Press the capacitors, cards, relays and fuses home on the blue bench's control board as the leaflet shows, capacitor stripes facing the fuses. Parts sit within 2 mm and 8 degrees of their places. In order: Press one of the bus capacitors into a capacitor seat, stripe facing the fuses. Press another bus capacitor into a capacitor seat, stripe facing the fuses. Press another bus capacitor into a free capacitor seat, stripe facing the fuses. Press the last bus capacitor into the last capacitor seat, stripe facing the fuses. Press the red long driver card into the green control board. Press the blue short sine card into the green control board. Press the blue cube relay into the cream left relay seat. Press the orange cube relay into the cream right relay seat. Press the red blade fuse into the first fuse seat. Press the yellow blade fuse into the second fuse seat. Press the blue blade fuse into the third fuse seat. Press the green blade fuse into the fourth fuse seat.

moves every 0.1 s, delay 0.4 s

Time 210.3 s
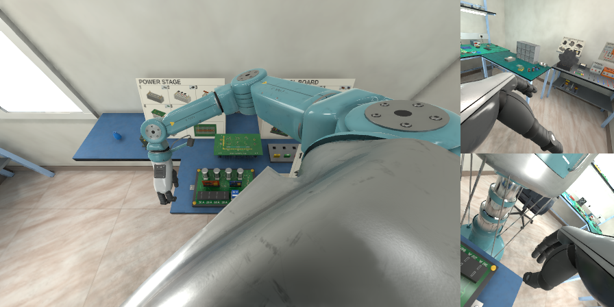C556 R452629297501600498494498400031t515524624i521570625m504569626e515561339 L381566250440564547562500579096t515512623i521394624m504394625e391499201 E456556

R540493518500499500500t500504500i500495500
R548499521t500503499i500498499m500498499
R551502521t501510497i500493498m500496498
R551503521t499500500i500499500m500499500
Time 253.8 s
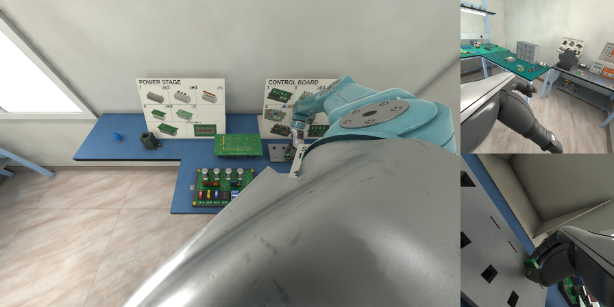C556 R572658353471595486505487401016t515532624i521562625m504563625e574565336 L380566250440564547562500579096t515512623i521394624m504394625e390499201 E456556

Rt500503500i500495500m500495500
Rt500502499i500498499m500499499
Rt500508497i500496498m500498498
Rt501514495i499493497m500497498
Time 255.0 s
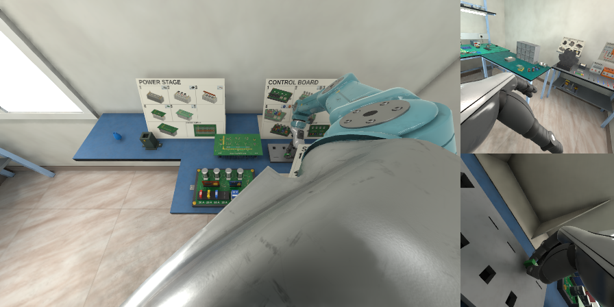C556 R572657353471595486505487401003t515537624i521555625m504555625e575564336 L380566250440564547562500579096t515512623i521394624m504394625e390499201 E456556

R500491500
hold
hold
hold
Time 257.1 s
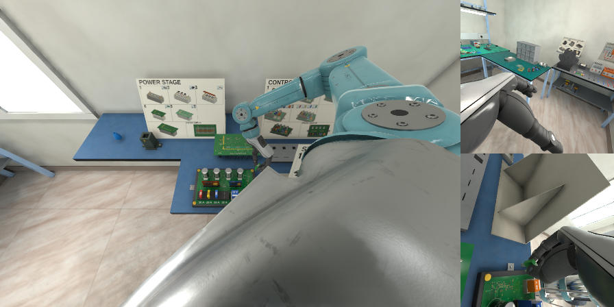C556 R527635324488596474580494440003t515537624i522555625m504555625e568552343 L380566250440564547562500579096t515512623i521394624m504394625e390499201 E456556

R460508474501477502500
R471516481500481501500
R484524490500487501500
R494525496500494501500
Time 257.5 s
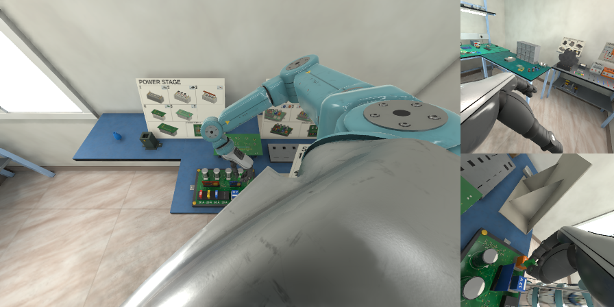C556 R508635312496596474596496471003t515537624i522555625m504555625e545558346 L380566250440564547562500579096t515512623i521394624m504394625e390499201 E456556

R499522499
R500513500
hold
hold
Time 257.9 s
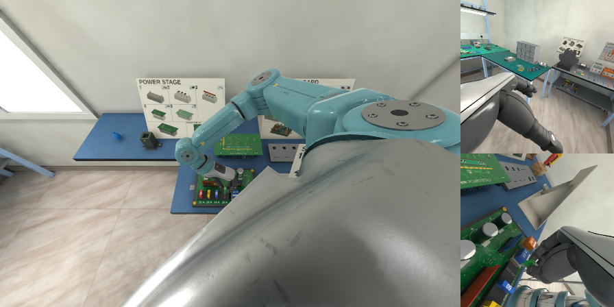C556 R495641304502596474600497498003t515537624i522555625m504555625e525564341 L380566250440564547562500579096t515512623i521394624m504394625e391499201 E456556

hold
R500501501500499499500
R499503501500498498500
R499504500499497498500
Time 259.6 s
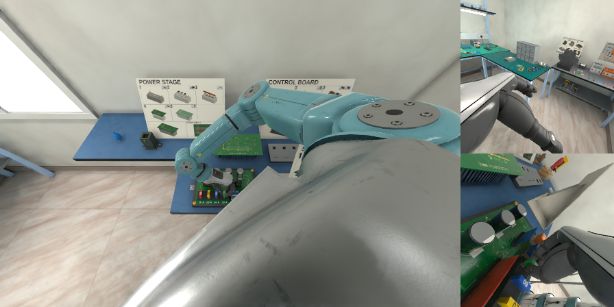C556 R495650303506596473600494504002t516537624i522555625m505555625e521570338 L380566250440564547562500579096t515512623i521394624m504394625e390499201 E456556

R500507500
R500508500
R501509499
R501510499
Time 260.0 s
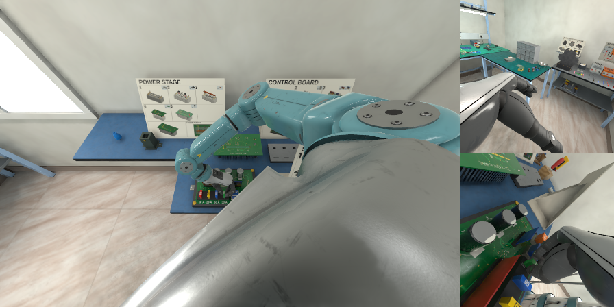C556 R495651303506596473600494504001t515538624i520554625m504554625e521570337 L380566250440564547562500579096t515512623i521394624m504394625e390499201 E456556

R501510500
hold
hold
hold
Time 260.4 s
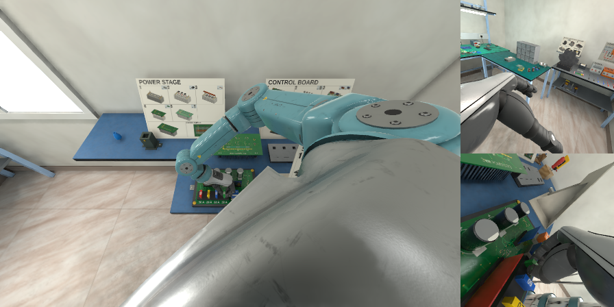C556 R494653303506596473600494504001t515538624i520554625m504554625e520571337 L380566250440564547562500579096t515512623i521394624m504394625e390499201 E456556

R501505500
R501502500
R501500500
R501499500
R501499500t503527487
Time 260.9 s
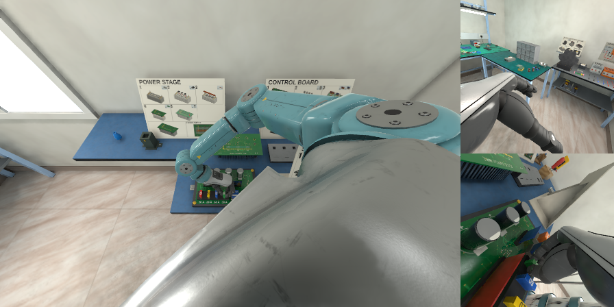C556 R494653304507596472600494504001t515538624i520554625m504554625e520571337 L380566250440564547562500579096t515512623i521394624m504394625e390499201 E456556

hold
hold
Rt501514495i500491496m500495498
R501500500t500499500i500499500m500499500
Ri500501500m500501500
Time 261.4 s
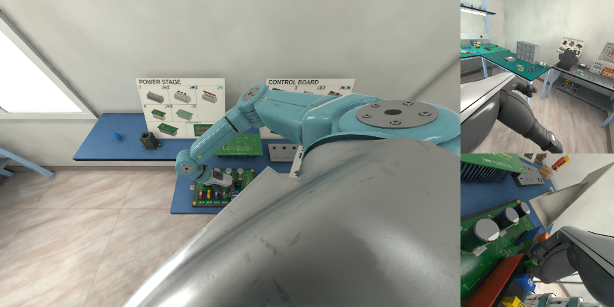C556 R495653303506596473600494504001t515538624i520554625m504554625e520571337 L380566250440564547562500579096t515512623i521394624m504394625e390499201 E456556

Rt500499500i500502500m500502500
Rt500499500i500502500m500503500
Rt500498500i500503500m500504500
Rm500505500
Rm500506500
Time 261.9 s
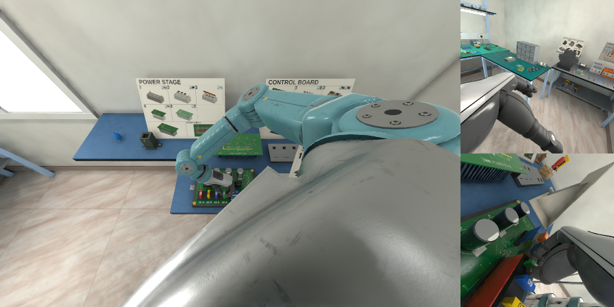C556 R495653303507596473600494504004t515535624i521555625m504554625e520571337 L380566250440564547562500579096t515512623i521394624m504394625e390499201 E456556

Rt500501500
Rm500506501
R501499500m500507502
R501497500
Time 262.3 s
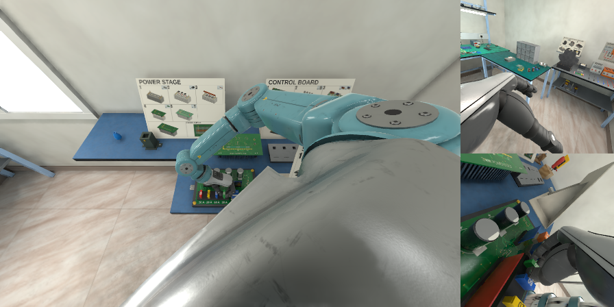C556 R494653303506596473600494504008t515534624i521558625m504555624e521571337 L380566250440564547562500579096t515512623i521394624m504394625e390499201 E456556

R501492500500499500500m500507502
R501484501
R498477499
R496473496t500499500i500501500m500499500e498485506
R489472490m500498499
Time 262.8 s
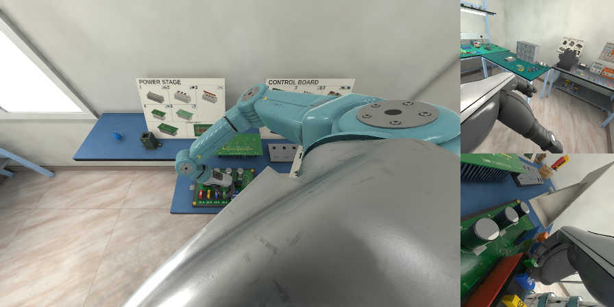C556 R494652303506596473600494504009t515534624i521559625m504557624e520571337 L380566250440564547562500579096t515512623i521394624m504394625e391499201 E456556

R480472481
R473472474
R471472472m500499500
R472474473
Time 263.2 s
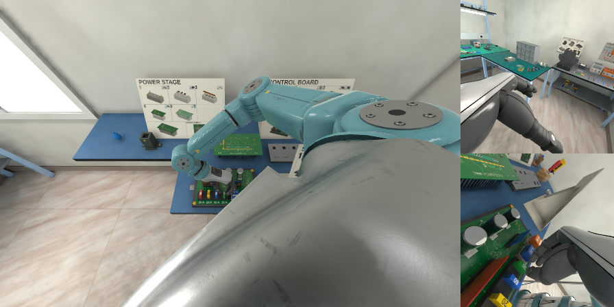C556 R494643302506596473600495504011t515534624i521559625m504563626e521566339 L380566250440564547562500579096t515512623i521394624m504394625e390499201 E456556

R475477475e470486488
R479481479e473483489
R484485484e481488491
R490491490
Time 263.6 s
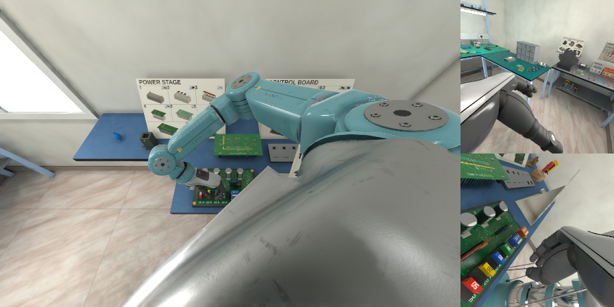C556 R483631293507596473600494504012t515534624i521560625m504561625e511563336 L380566250440564547562500579096t515512623i521394624m504394625e390499201 E456556

R495496496
hold
hold
hold
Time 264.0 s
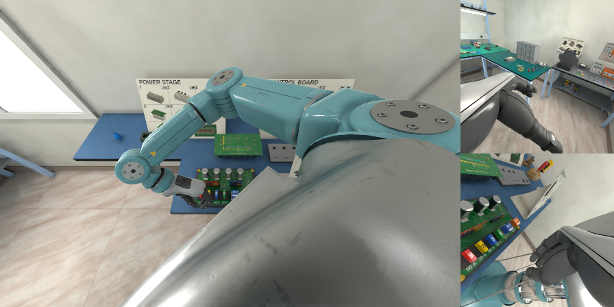C556 R474623284507596473600494504011t515534624i521560625m504560625e500557332 L380566250440564547562500579096t515512623i521394624m504394625e390499201 E456556

hold
hold
hold
hold
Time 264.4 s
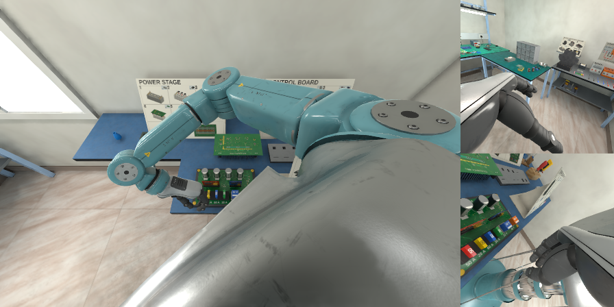C556 R473621283507596473600494504011t515534624i521560625m504560625e498557331 L380566250440564547562500579096t515512623i521394624m504394625e390499201 E456556

hold
hold
hold
hold
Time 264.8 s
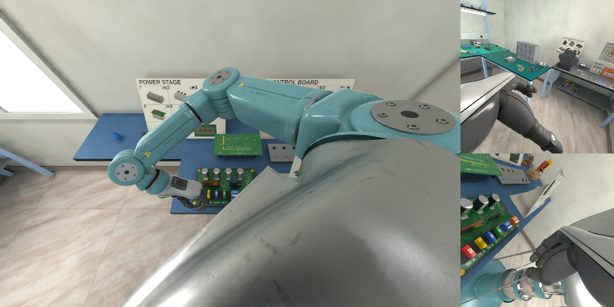C556 R473622283507596473600494504011t515534624i521560625m504560625e498557331 L380566250440564547562500579096t515512623i521394624m504394625e390499201 E456556

hold
hold
hold
hold
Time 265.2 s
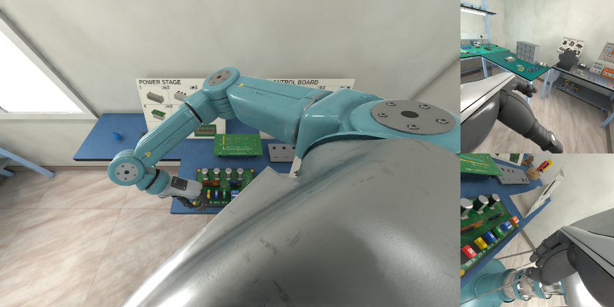C556 R473622283507596473600494504011t515534624i521560625m504560625e498557331 L380566250440564547562500579096t515512623i521394624m504394625e390499201 E456556

done
